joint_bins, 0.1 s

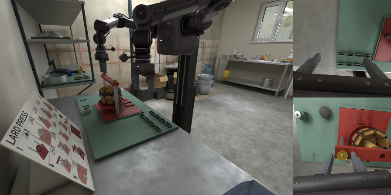R joints 107 27 -117 83 -73 17 135, 554 -157 280, 0 0 -100, -17 98 0, 44. L joints 112 54 -124 93 -73 12 128, 506 331 264, 0 0 -100, 0 -100 0, 110. Torso joints 862. Base. Camera 785 830 451, -48 -80 -36, -86 51 0

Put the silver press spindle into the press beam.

137 137 118 139 133 131 96 103 128 128 128 128 128 128 128 255 128 128 128 128
